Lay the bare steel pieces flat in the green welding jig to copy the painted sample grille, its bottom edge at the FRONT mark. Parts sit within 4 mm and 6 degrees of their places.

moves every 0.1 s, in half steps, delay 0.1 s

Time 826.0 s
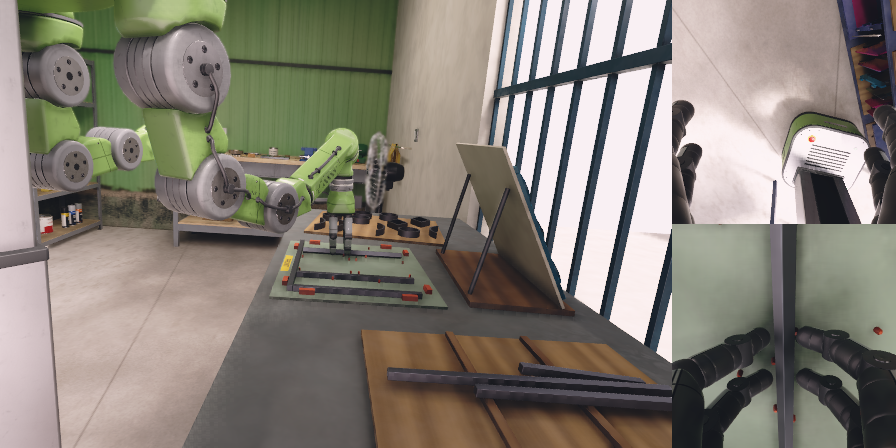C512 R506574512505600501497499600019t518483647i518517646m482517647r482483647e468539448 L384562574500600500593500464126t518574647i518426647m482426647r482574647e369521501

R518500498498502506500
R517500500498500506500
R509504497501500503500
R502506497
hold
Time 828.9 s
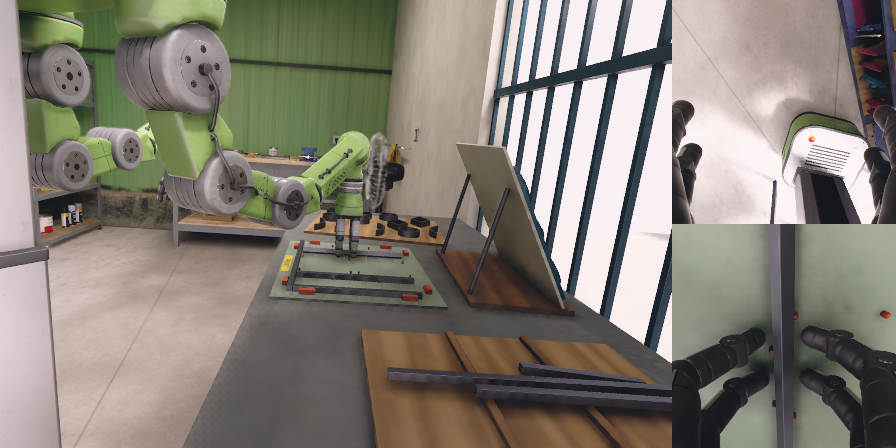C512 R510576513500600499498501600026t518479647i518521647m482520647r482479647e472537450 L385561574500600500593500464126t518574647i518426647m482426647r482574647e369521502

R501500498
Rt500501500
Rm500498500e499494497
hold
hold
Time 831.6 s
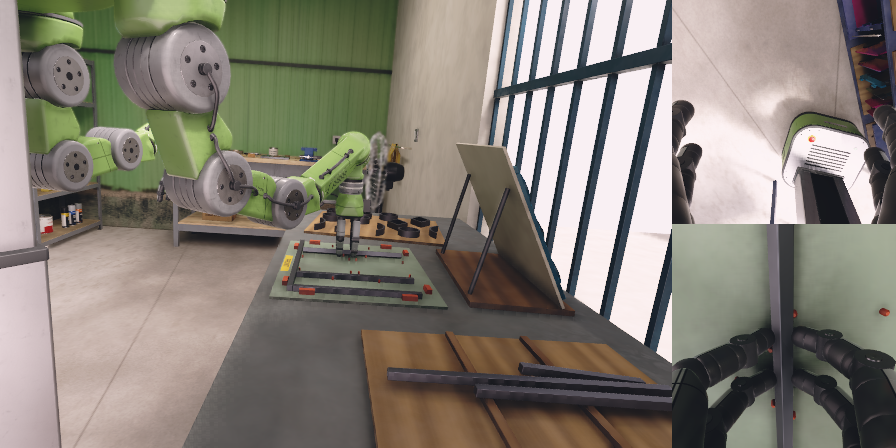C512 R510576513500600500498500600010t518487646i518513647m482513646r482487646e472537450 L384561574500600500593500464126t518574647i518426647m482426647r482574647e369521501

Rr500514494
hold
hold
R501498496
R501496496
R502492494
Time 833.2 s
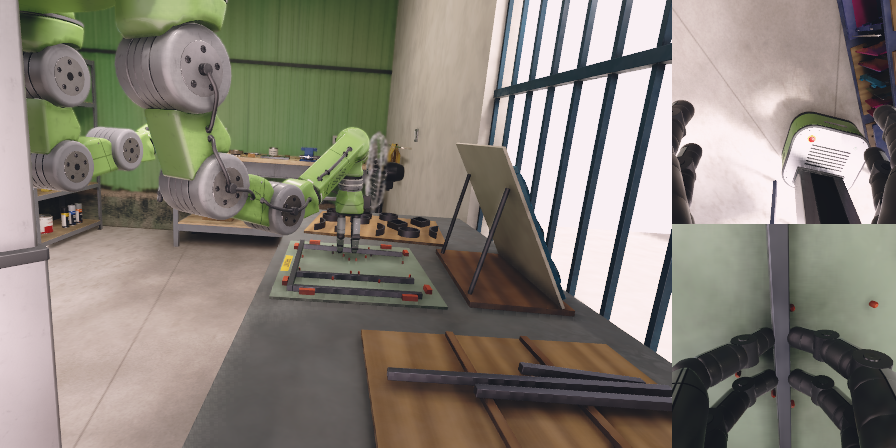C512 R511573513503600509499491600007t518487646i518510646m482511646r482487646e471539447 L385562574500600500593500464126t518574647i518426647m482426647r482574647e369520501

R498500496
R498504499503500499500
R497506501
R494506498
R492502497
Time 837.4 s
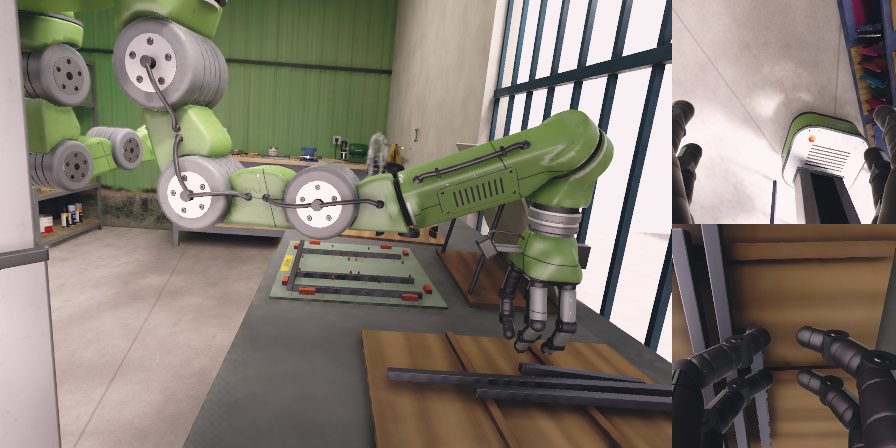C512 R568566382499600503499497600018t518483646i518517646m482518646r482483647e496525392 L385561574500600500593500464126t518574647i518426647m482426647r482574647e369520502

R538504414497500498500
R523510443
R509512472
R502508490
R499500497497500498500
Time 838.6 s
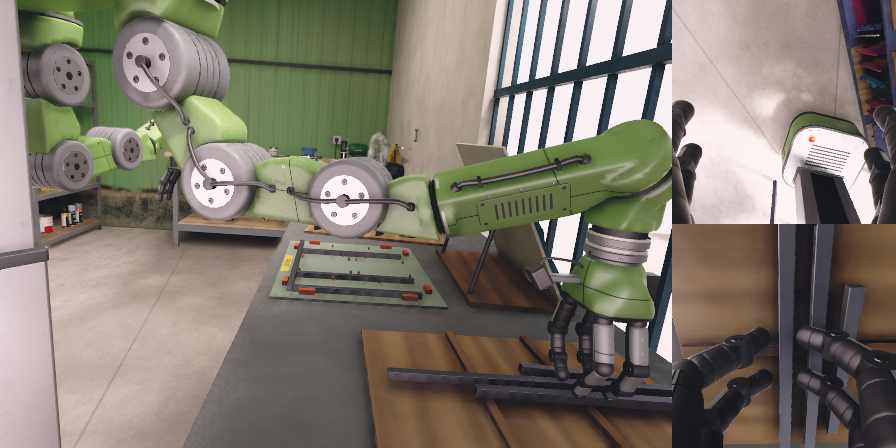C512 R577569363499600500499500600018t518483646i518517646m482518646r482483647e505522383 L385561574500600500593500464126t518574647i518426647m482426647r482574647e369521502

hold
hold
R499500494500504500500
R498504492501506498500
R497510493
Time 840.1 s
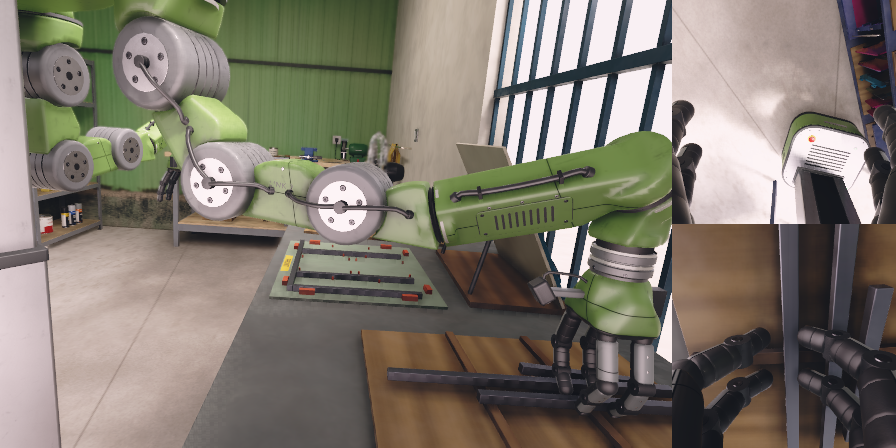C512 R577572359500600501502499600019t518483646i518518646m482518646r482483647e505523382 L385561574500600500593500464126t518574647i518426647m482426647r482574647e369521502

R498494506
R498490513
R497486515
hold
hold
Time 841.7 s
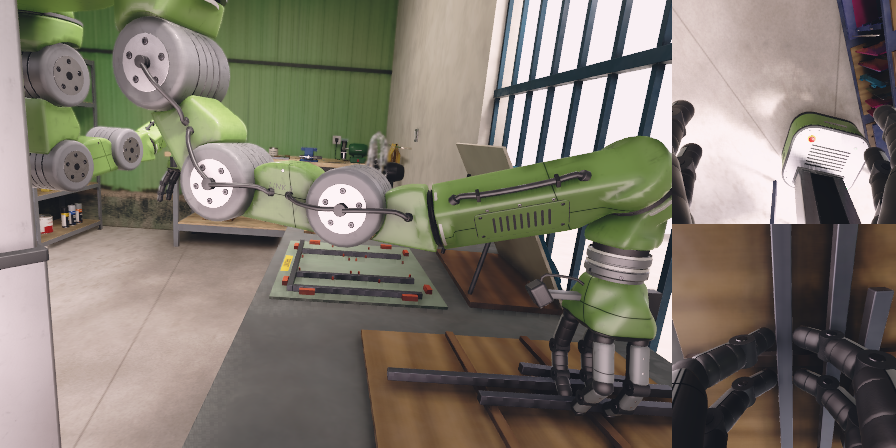C512 R577573360500600499501501600011t518486646i518514647m482514646r482487647e504524382 L385561574500600500593500464126t518574647i518426647m482426647r482574647e369521502

Rt500502500i500498500m500496500r500500499
Rt500505498i500491496m500492497r500509496
R497496501t500518491i500472485m500473486r500528485
R497486501t500530481i500458470m500459471r500543470
R494474505500496500500t500533478i500455465m500456466r500546465
R483464527500484500500
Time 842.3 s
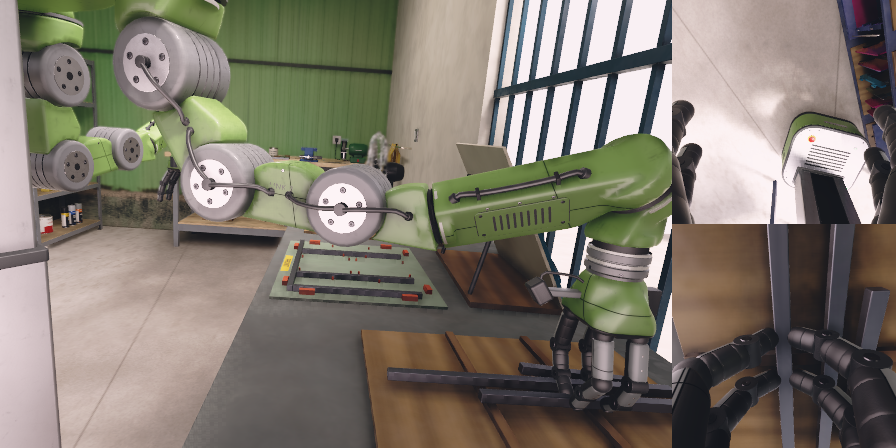C512 R577571361500600500500500600005t518489646i518511646m482511646r482490646e504524383 L385561574500600500593500464126t518574647i518426647m482426647r482574647e369521502

R469460552500472500500r500544466
R458472578500458500500m500456465
R449488598500446500500
R443496607502442501500
R442496608502440501500
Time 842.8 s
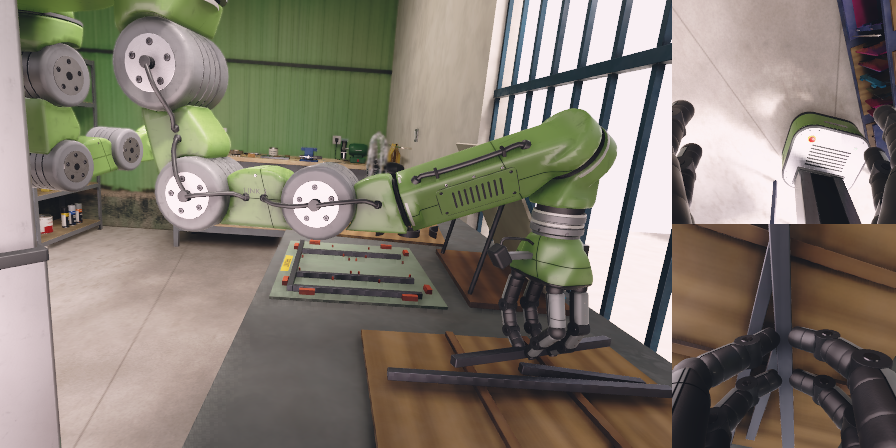C512 R567566380501600499464501593005t518490645i518511646m482511646r482490646e495525391 L385561574500600500593500464126t518574647i518426647m482426647r482574647e369521502

R445496611502440501500
R447496609501440503500
R445498611501440503500
R447498612502438501500
R450496611502438501500
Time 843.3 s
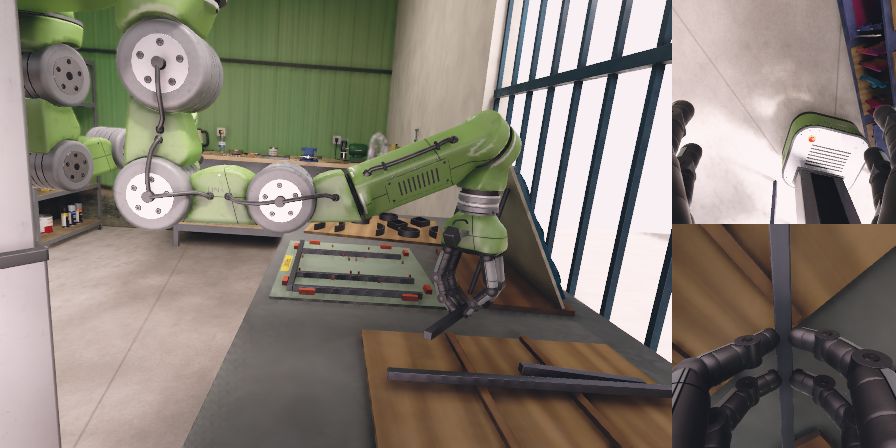C512 R553566410501600499420501560005t518490645i518511646m482511646r482490646e480526404 L385561574500600500593500464126t518574647i518426647m482426647r482574647e369521502

R451496612502440501500
R451498612502440501500e482510534
R454496612502440501500
R456496613502440501500
R458496614502440501500
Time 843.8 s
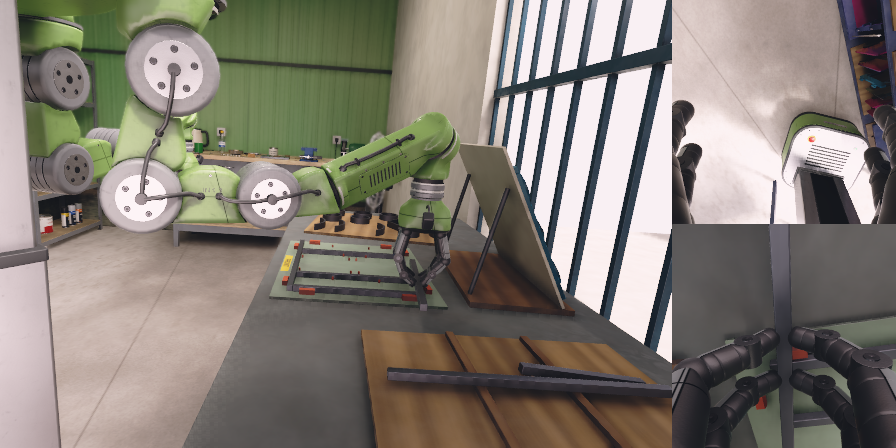C512 R540566442500600500400501506005t518490645i518511646m482511646r482490646e472528413 L385561574500600500593500464126t518574647i518426647m482426647r482574647e369521502

R459498612502440501500
R460496614503440499500
R462496615503440499500
R465496614501440498500
R466496615503442499500
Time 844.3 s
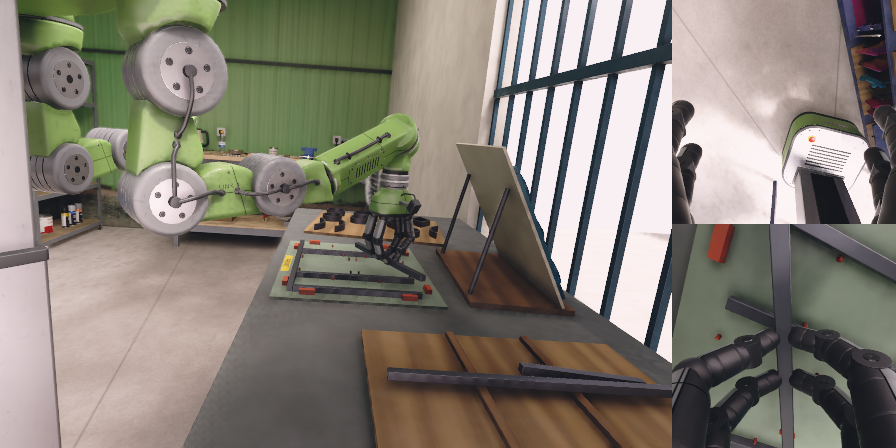C512 R530566473500600500413500451005t518490645i518511646m482511646r482490646e472525425 L385561574500600500593500464126t518574647i518426647m482426647r482574647e369521502

R467496618503440499500
R468496617503440499500e509472567
R469494615503440499500e509468572
R471494616503440499500
R472496617504442498500
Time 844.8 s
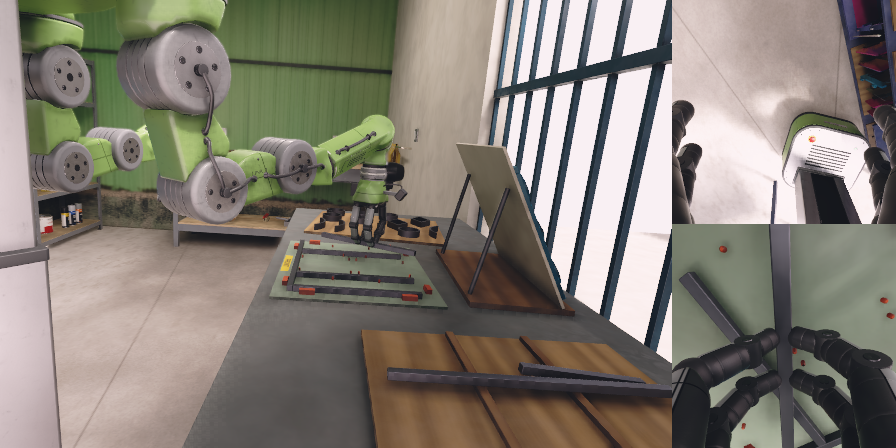C512 R521566506500600499454499411005t518490645i518511646m482511646r482490646e475518444 L385562574500600500593500464126t518574647i518426647m482426647r482574647e369521502

R475494614504444498500
R476496602504448498500t501530480r500543467
R481508577506460499500
R488520545506476499500
R495520518503488499500
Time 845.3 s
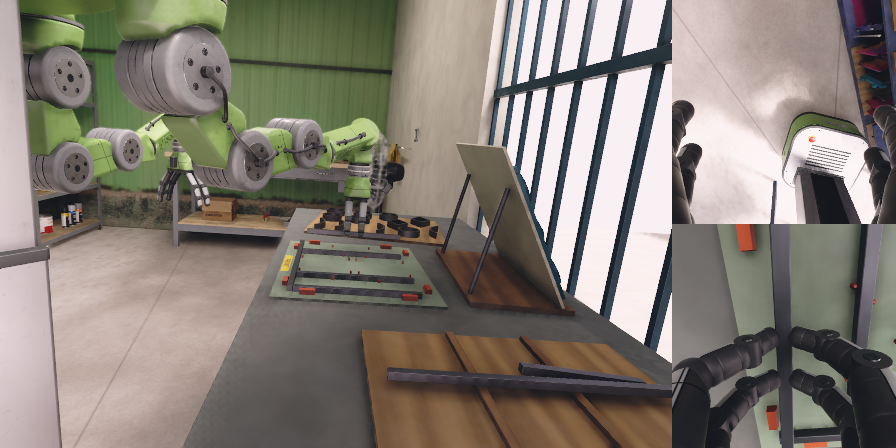C512 R515568532500600499497499400005t519490645i518511646m482511646r482490646e477509464 L384562575500600500593500464126t518574647i518426647m482426647r482574647e369521501

R499514504503496499500
R501508498
hold
hold
hold
hold
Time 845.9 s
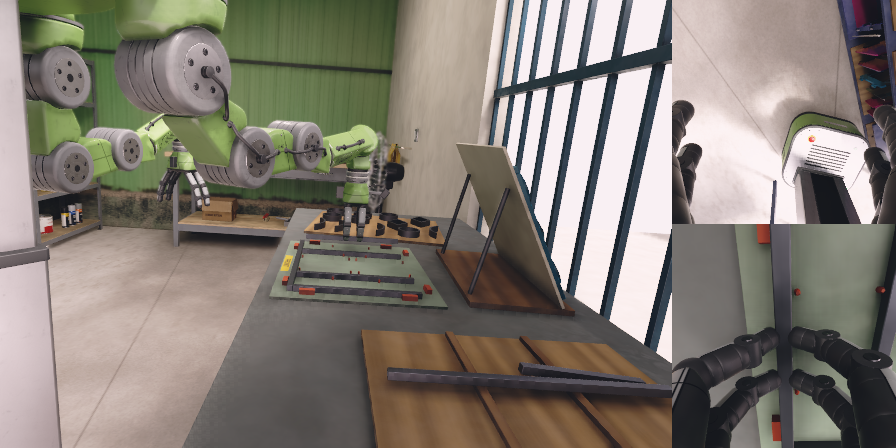C512 R515571534500600501500501400005t519490645i518511646m482511646r482490646e477510466 L384562574500600500593500464126t518574647i518426647m482426647r482574647e369521501

R502496494
hold
R499496494
hold
hold
hold
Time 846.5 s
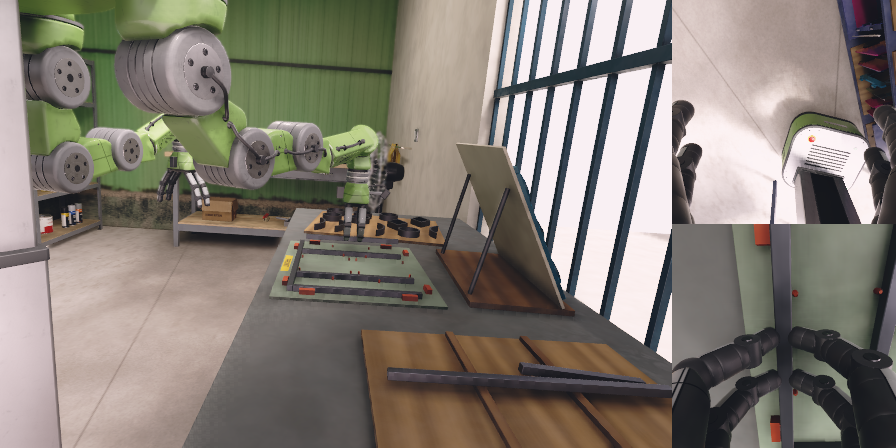C512 R515571534500600501500501400005t519490645i518511646m482511646r482490646e477510465 L384561574500600500593500464126t518574647i518426647m482426647r482574647e369521501

R501502496e504514505
R499508494
R499512494
R498508499e501508503
R495508497e499512502
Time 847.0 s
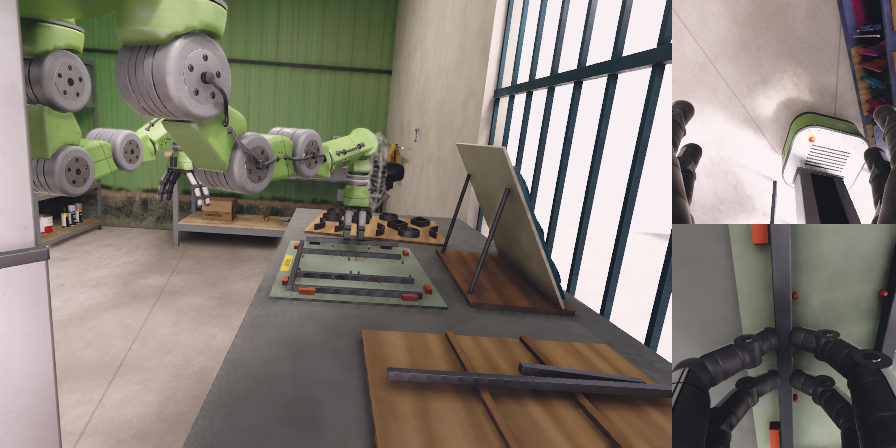C512 R515573534500600501500501400005t519490645i518511646m482511646r482490646e477514465 L385561575500600500593500464126t518574647i518426647m482426647r482574647e369521502

R493506495e497508501
R492502497e498502503
R494502498t500524487i500463476m500464476r500535478e498500503
R498502496t500508496i500486494m500486494r500513494e501500503
Rt500499500i500500501m500500501r500500501e501498503
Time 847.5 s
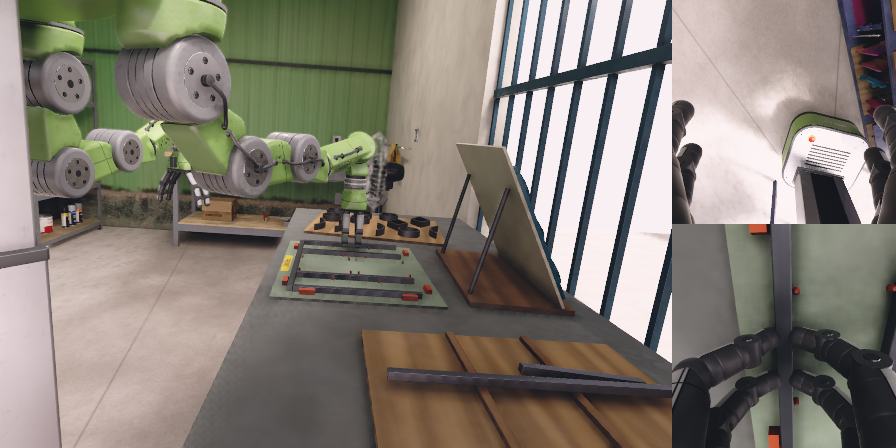C512 R514576534500600501500501400005t519490645i518511646m482511646r482490646e477516465 L384561574500600500593500464126t518574647i518426647m482426647r482574647e369521502

Rt500499500i500501500m500501500r500499500
Rt500499500i500502500m500502500r500499500
Rt500499499i500502499m500502499r500499499
Rt500499499
Rt500499499
hold
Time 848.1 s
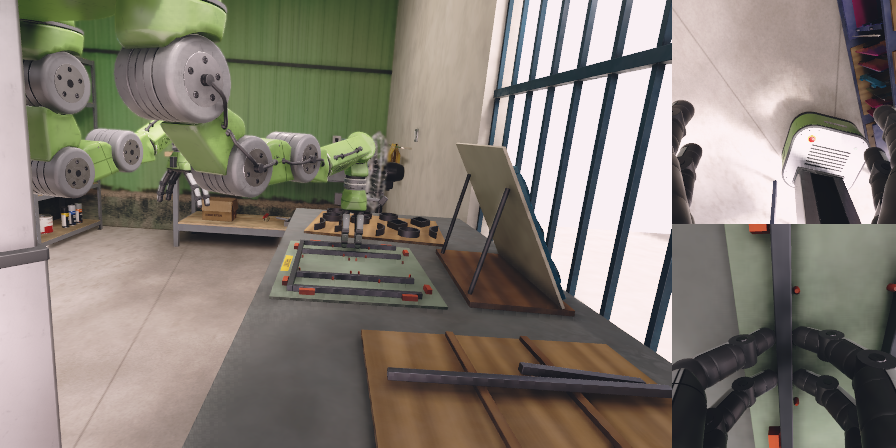C512 R514576534500600501500501400012t519486645i518514646m482514646r482487646e477516465 L384562574500600500593500464126t518574647i518426647m482426647r482574647e369521502

R499496497t500501500
R499486497
R500472493500502500500r500499500
R504454473500512500500t500499501i500502500m500501500r500497500
R508444447499524502500t500497501m500502500
R513460414499542502500t500496502i500503501m500502501r500497501
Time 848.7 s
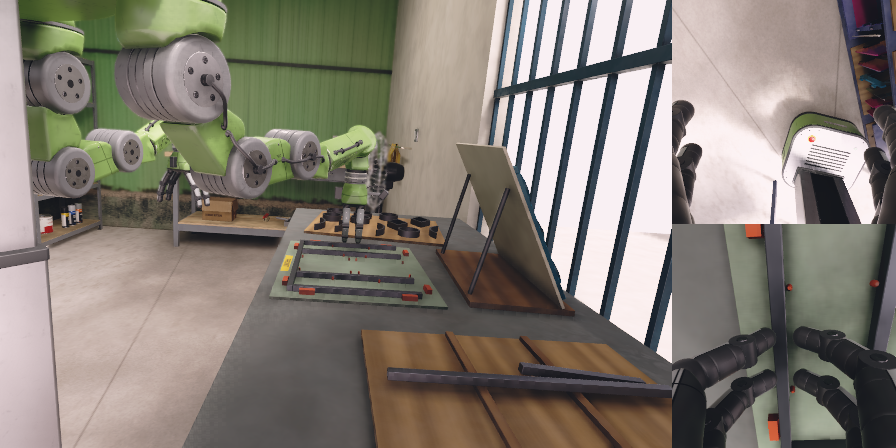C512 R514570532500600501496501400012t519487645i518515646m482515646r482486646e476514463 L384562575500600500593500464126t518574647i518426647m482426647r482574647e369521502

R520482387499556502500t500497501m500502501
R523496372498564503500
R525500369497566505500t500499500
R528502368497566505500
R530500372497566505500
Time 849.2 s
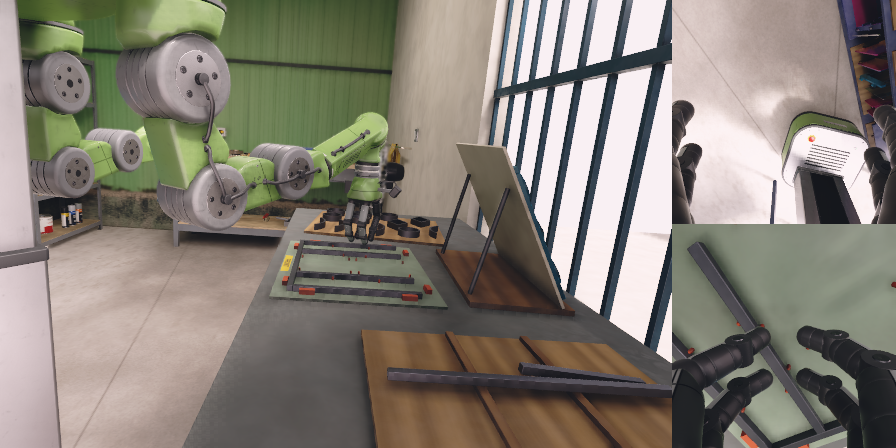C512 R519564506500600502453501412018t519483646i518517647m482517647r482483647e474522443 L384561574500600500593500464126t518574647i518426647m482426647r482574647e369521502

R532500373495568504500
R535500376495568504500
R539502376495566504500
R544502377495566504500
R545500378495566504500
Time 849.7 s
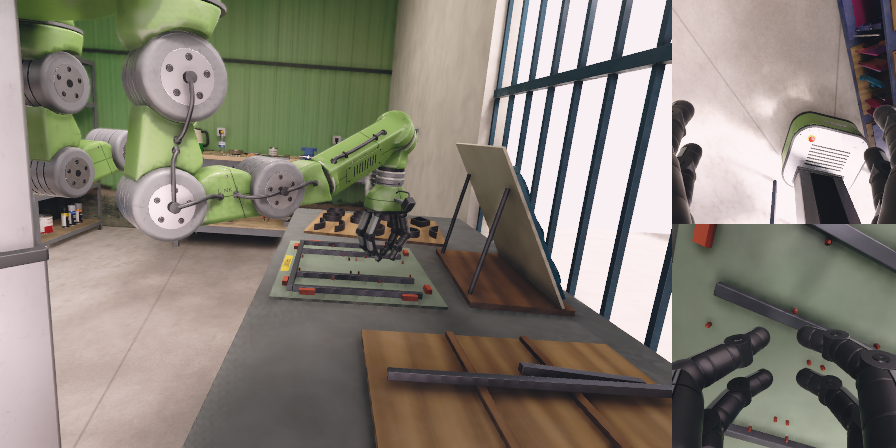C512 R529564468497600502407498462019t519483646i518518647m482517647r482483647e471526424 L384561574500600500593500464126t518574647i518426647m482426647r482574647e369521502

R549500380495566504500
R555500382493568503500
R558500384494568501500
R561500387494566501500
R565500389494566501500e548490470
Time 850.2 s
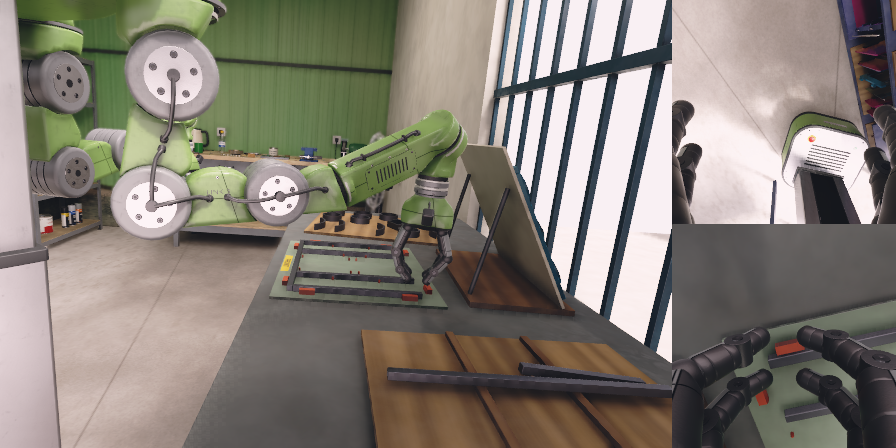C512 R543565436495600501403495525019t519483646i518518647m482517647r482483647e476527413 L385561574500600500593500464126t518574647i518426647m482426647r482574647e369521502

R567500389494566501500e555482470
R571498391494566501500e559476468
R574498393494566501500e564468464 Le502502501
R576498394496566499500e569474460
R580498395494566498500
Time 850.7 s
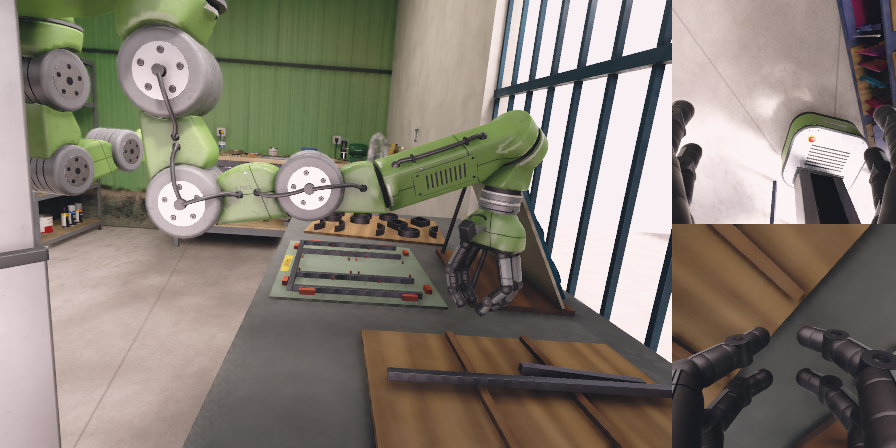C512 R562565407492600500436495577019t519483646i518518647m482517647r482483647e492520403 L385561574500600500593500464126t518574647i518426647m482426647r482574647e369521502

R581498398494566498500
R576498404494562498500
R567502417494554498500
R545506441495538497500
R522508469496520495500
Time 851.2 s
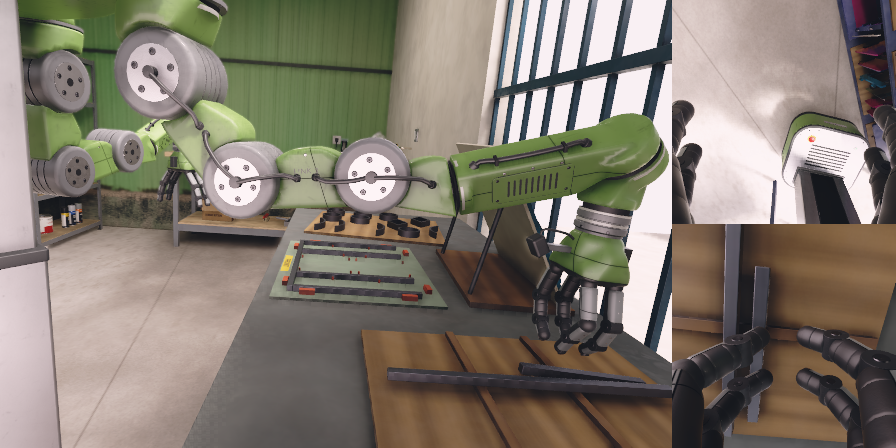C512 R583566380490599501490498600019t519483646i518518647m482517647r482483647e513514391 L385561574500600500593500464126t518574647i518426647m482426647r482574647e369522502

R508504488
hold
hold
hold
hold
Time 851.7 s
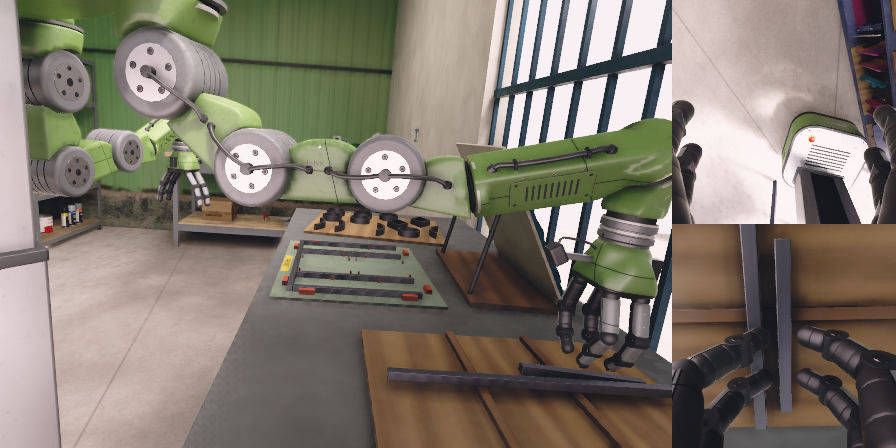C512 R586567376492600500499500600019t519483646i518518647m482517647r482483647e515514389 L385561574500600500593500464126t518574647i518426647m482426647r482574647e369522502

hold
R494498501
hold
R496498502
hold
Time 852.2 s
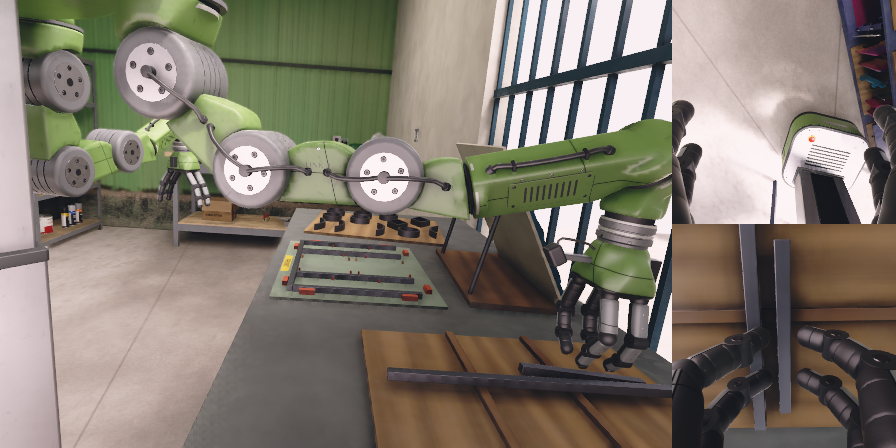C512 R586567376492600500499500600019t519483646i518518647m482517647r482483647e515514389 L385561574500600500593500464126t518574647i518426647m482426647r482574647e369522502

hold
hold
R495502504500502500500
R493508507
R494518505
R496522502
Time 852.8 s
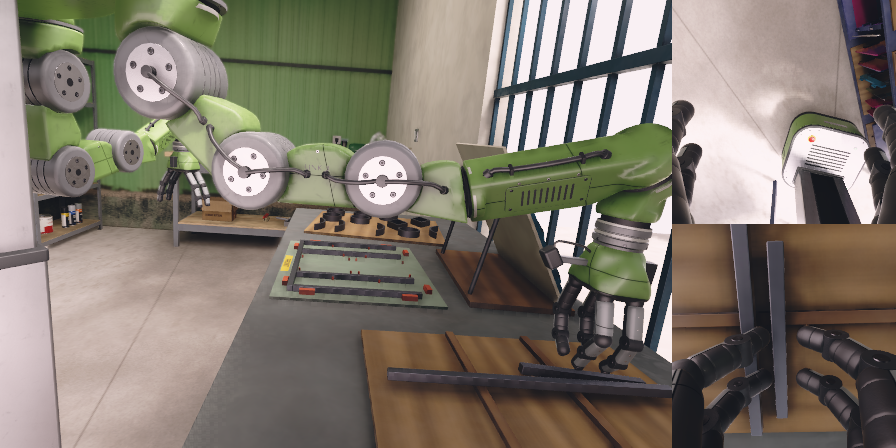C512 R585569378492600500500500600019t519483646i518518647m482517647r482483647e515516390 L385561574500600500593500464126t518574647i518426647m482426647r482574647e369522502

R496514499
R497504501
R498498503
R496498509r500499500
R496498512
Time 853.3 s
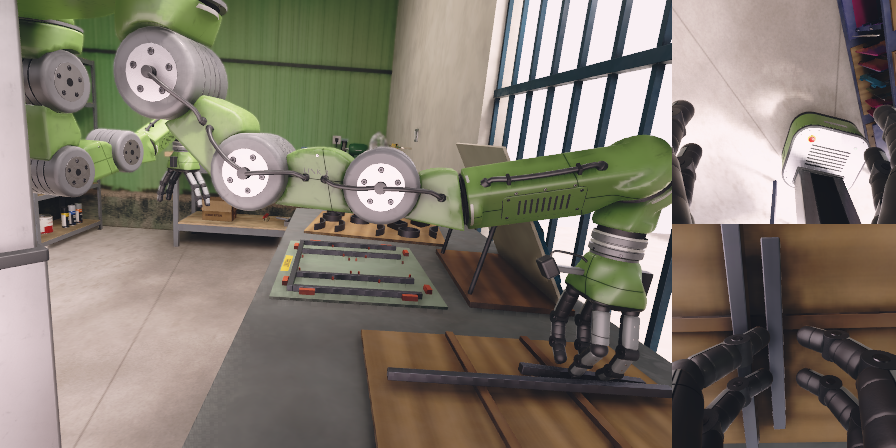C512 R585571378492600500500500600019t519482647i518518647m482517647r482482647e514518390 L385561574500600500593500464126t518574647i518426647m482426647r482574647e369522502

R498498513
R498498513r500501499
R498498510
R496496502r500502499
R497494493
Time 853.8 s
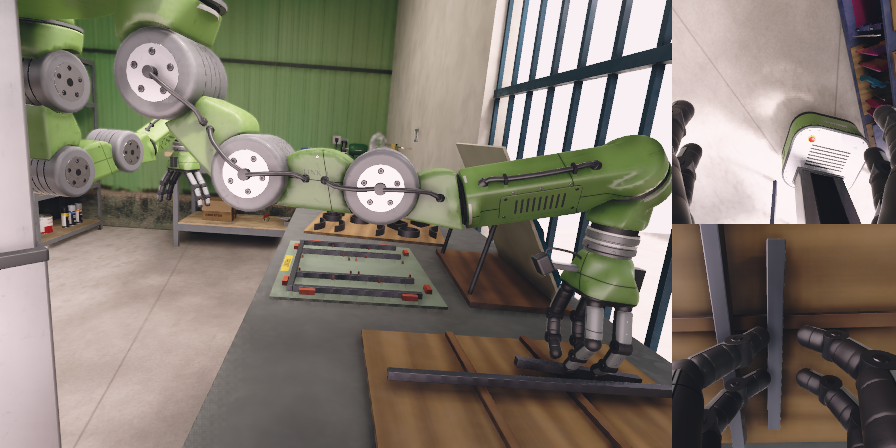C512 R585571381492600500500500600019t519482647i518518647m482517647r482481647e514518392 L385561574500600500593500464126t518574647i518426647m482426647r482574647e369522502

R497490486
R497488483
R496492488
hold
hold
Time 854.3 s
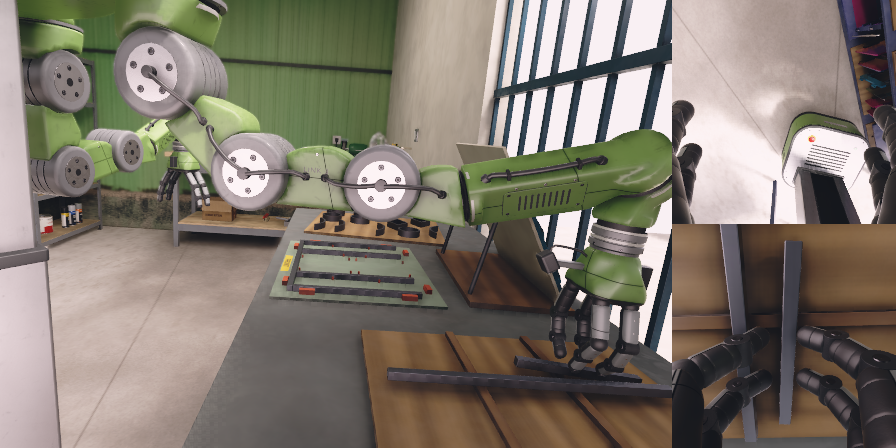C512 R585570379492600500500500600019t519482646i518518647m482517647r482483646e514517390 L385561574500600500593500464126t518574647i518426647m482426647r482574647e369522502

hold
R498496503501504498500
R499492504501506498500
R498490506500508500500
R498490506500508500500
R498500503
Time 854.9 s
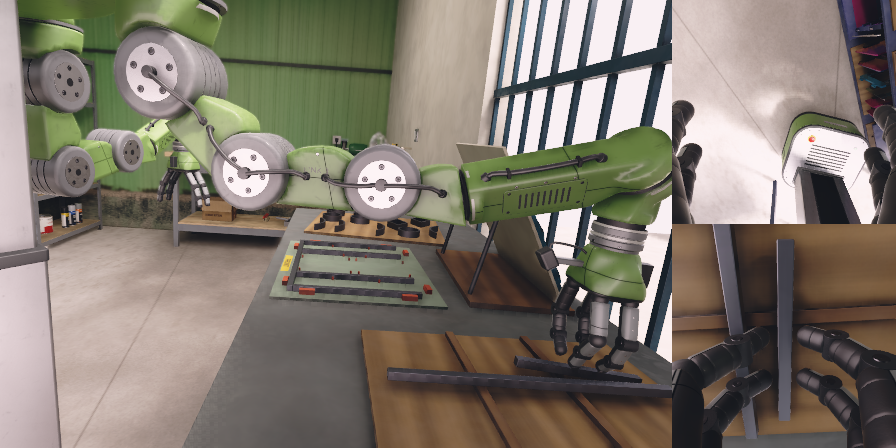C512 R585569380492600500504500600019t519482646i518518647m482517647r482483646e515517391 L385561574500600500593500464126t518574647i518426647m482426647r482574647e369522502

R497512501
R496520499
R496518499t500503500i500496500m500497500r500502500
R495512497t500505500i500494500m500495500r500504500
R496504495m500495500
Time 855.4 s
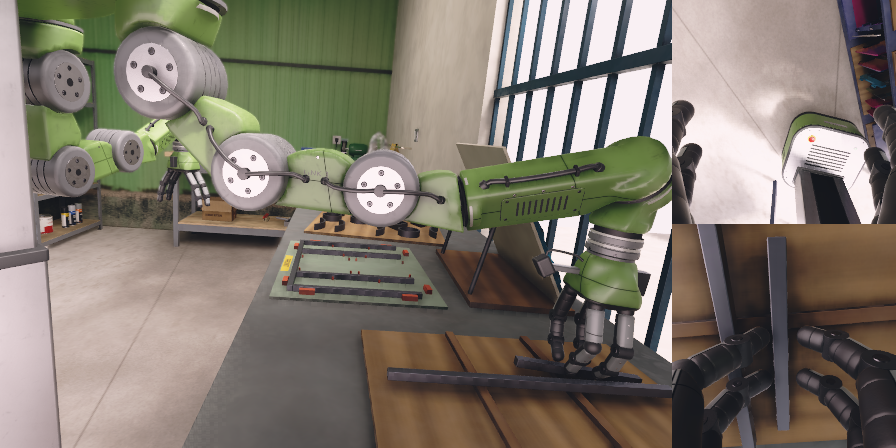C512 R585572380492600501506500600018t519483646i518517647m482517647r482483646e514519391 L385561574500600500593500464126t518574647i518426647m482426647r482574647e369522502

Rt500505500i500494500m500495500r500504501
Rt500505500i500494500m500495500r500504501
Rt499500500i500499499m500499500r500505500
Rt500507497i500489495m500490496r500509496
Rt500520489i500470483m500471484r500528484
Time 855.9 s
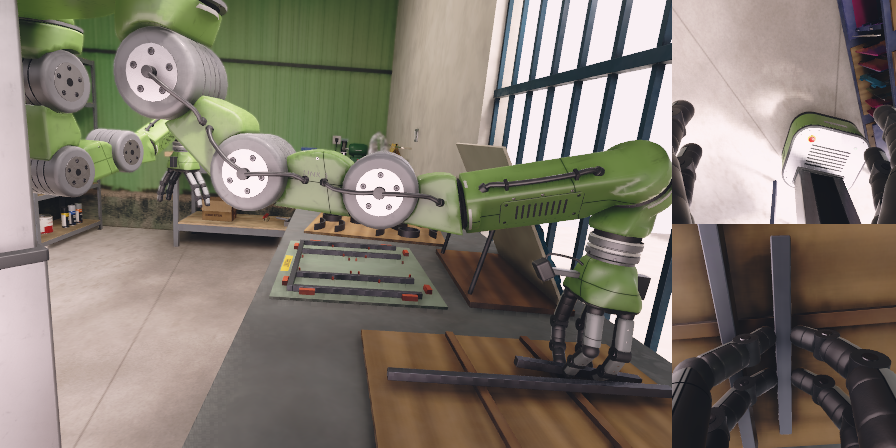C512 R585573380492600501506500600009t518487647i518512648m482512648r482487648e514519391 L385561574500600500593500464126t518574647i518426647m482426647r482574647e369522502

R496486502t500532480i500456468m500457469r500541470
R491472506500498500500t500534477i500453463m500454463r500545465
R475462522501488498500
R456458543503478499500m500455464
R436472565503470499500
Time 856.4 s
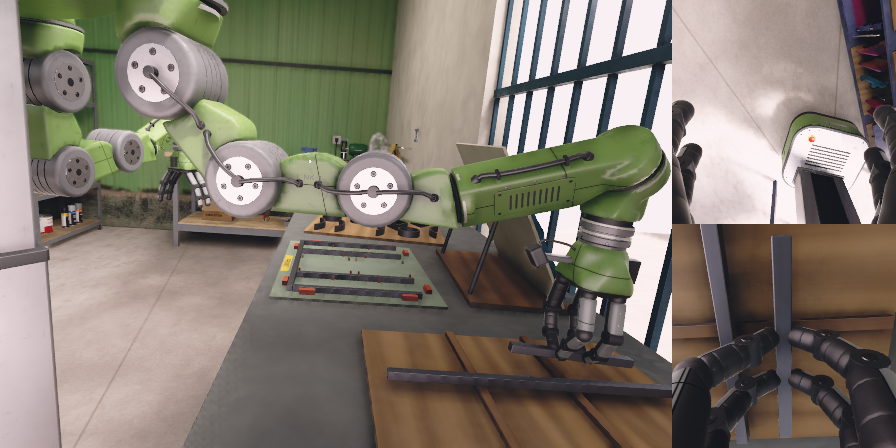C512 R582568383493600501499499600005t518490646i518511646m482510646r482489646e512519392 L385561574500600500593500464126t518574647i518426647m482426647r482574647e369522502

R423488583504462498500
R417498591503458499500
R416498593504456501500
R419498592504456501500
R421498596504456501500
